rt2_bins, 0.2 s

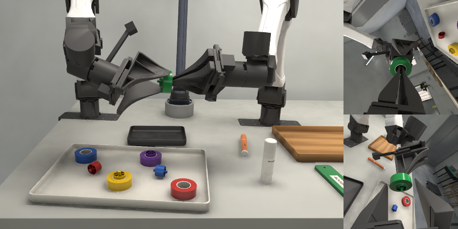R 374 -29 1000, 5 93 -36, 70 22 68, 68. L 369 -3 995, 22 -97 6, 70 11 -70, 4. Camera 1082 33 1152, -95 -5 -31, -6 100 2

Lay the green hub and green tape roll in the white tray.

0 130 127 131 126 130 139 25 128 128 128 128 128 128 254
